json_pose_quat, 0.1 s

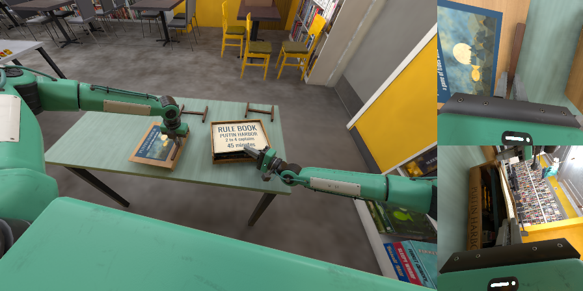R 575 -13 80, 48 88 -7, 10 3 99, 4. L 559 308 58, 0 0 -100, 3 -100 0, 13. Base. Camera 130 17 642, 61 14 -78, 22 -98 0
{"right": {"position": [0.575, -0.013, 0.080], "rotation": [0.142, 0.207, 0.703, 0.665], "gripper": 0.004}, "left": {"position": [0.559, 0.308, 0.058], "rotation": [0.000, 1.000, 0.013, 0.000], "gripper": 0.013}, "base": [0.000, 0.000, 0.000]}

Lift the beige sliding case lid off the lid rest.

{"right": {"gripper": 0.014}, "left": {"position": [0.559, 0.308, 0.065], "rotation": [0.000, 1.000, 0.014, 0.001], "gripper": 0.000}}
